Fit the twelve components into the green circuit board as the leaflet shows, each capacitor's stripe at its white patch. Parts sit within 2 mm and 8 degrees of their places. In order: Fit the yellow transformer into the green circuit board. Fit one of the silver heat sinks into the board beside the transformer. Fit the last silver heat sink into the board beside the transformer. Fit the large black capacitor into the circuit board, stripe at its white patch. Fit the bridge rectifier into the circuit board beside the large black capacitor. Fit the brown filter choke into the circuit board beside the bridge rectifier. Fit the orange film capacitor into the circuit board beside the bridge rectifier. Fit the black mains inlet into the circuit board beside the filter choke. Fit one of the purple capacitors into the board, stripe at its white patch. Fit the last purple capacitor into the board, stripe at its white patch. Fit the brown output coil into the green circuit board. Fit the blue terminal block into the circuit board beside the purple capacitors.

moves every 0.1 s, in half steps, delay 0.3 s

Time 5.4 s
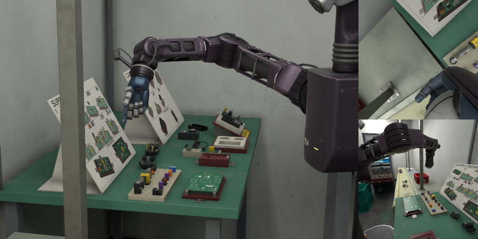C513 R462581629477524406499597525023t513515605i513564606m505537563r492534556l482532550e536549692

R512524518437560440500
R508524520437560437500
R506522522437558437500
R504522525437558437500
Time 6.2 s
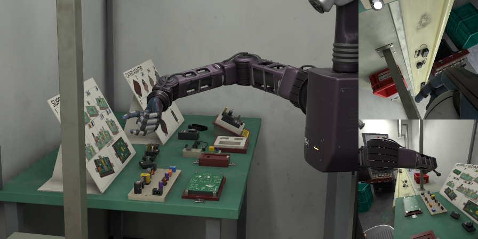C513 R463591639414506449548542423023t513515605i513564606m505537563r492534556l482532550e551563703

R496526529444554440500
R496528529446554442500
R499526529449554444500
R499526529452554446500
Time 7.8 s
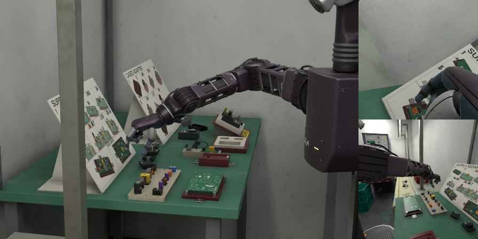C513 R466614662469595497409469471023t513515605i513564606m505537563r492534556l482532550e556566705

R511516505500526480500
R510514503502524484500
R507514500502522487500
R507514500503520490500
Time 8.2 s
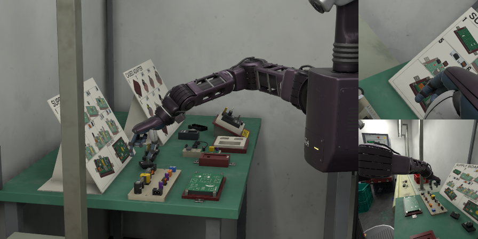C513 R469618664488599496401487494023t513515605i513564606m505537563r492534556l482532550e554565704

R506514499503516492500
R504514498503512495500
R504512498502510497500
R504510498501506498500
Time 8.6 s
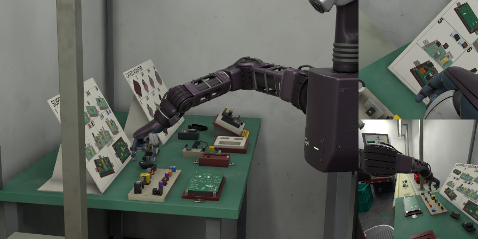C513 R471622665497600498401497510023t513515605i513564606m505537563r492534556l482532550e550565702

R502504497503504500500
R501502498
R501500498500500500500
hold
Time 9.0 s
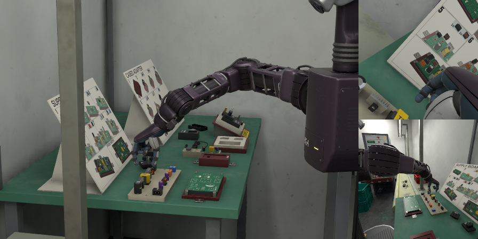C513 R472624665500600499402500518023t513515605i513564606m505537563r492534556l482532550e548565702

hold
hold
hold
hold
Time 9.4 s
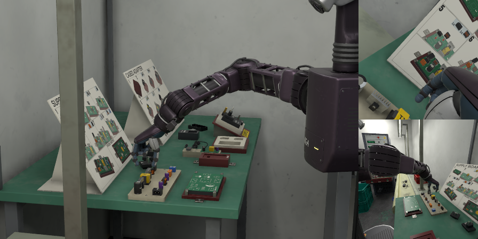C513 R472625665500600500402500518023t513515605i513564606m505537563r492534556l482532550e548565701

R502498497
hold
hold
R500498497
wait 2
R501500498
Re497492500
hold
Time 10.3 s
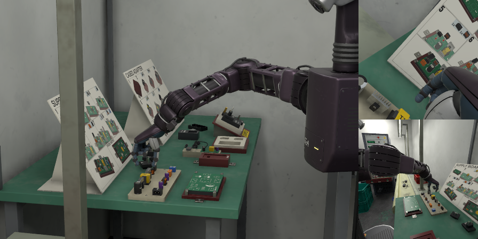C513 R472624665500600500402500518023t513515605i513564606m505537563r492534556l482532550e548565701

Re498486499
hold
Re497482498
Re494478498
Re492474497
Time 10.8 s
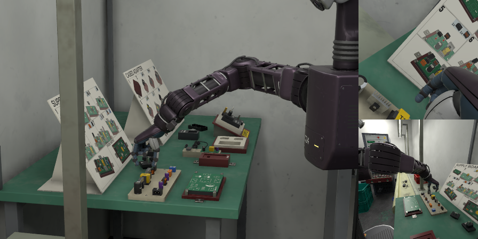C513 R472624665500600500402500518023t513515605i513564606m505537563r492534556l482532550e547563701

Re492478497
R501500498e493476495
Re491474496
Re492474494
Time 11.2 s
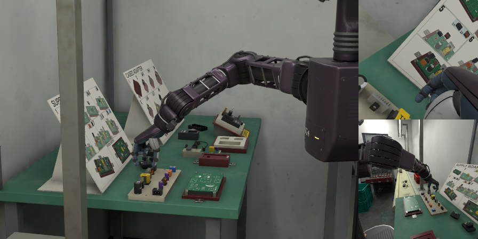C513 R472625665500600500402500518023t513515605i513564606m505537563r492534556l482532550e546559701

Re489472492
Re487468491
Re485466490
R501500498e487470491
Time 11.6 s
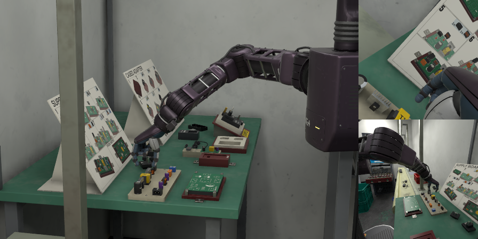C513 R472625665500600500402500518023t513515605i513564606m505537563r492534556l482532550e544553699

Re487472491
Re485472490
Re484470488
Re485472490
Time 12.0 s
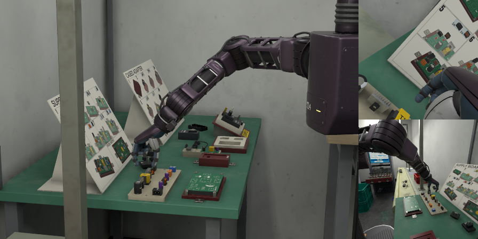C513 R472625665500600500402500518023t513515605i513564606m505537563r492534556l482532550e542548698

Re488478489
Re488480489
Re488480489
Re490482490
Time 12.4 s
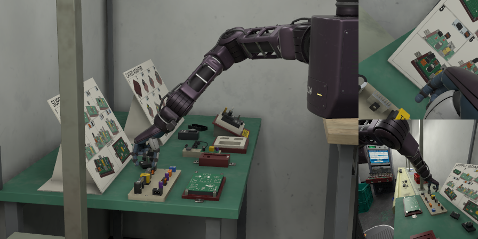C513 R472625665500600500402500518023t513515605i513564606m505537563r492534556l482532550e538541695

Re493484490
Re491482489
Re492482487
R501498498e490482486
